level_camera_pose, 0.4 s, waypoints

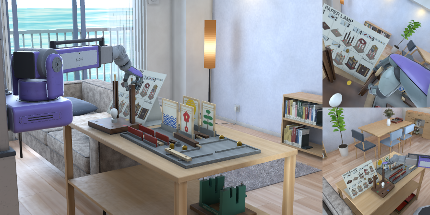R -148 403 2377, -11 97 21, 84 -2 55, 37, tips 15 22 122, 23 74 123, 6 73 123, -9 31 77, -18 32 68. Base. Camera 1399, 0 21 98, 100 1 0
R463601844489597521584498555037t500500500i500500500m500500500r500500500l500500500 B500500500

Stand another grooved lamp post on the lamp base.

R464596843489597521584498555037l500501502
